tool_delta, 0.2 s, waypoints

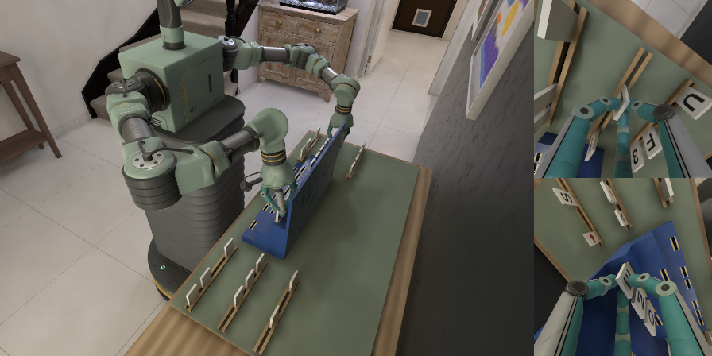R 68 608 556, 19 97 -16, -2 16 99, 16, tips 0 -16 147, 14 8 147, -13 7 146. L 333 738 1054, 4 100 -2, 85 -3 52, 9, tips 0 12 147, 11 -7 147, -11 -6 147. Base. Camera 804, 3 67 74, 100 -4 0

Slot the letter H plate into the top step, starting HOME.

R500501500500500500507t500497500i503501500m497503501 L500500500500500500497t500502500i499501500m506503499 B500500500
